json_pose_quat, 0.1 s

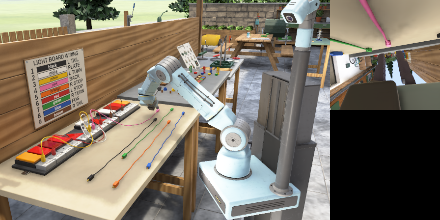R 278 -590 883, -44 -63 -64, 83 -56 -1, 22. Base. Camera 631 1047 1460, -23 -91 -33, -97 24 0
{"arm": {"position": [0.278, -0.590, 0.883], "rotation": [0.193, 0.800, 0.425, -0.376], "gripper": 0.022}, "base": [0.000, 0.000, 0.000]}

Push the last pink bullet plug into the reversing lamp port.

{"arm": {"position": [0.268, -0.603, 0.870]}}
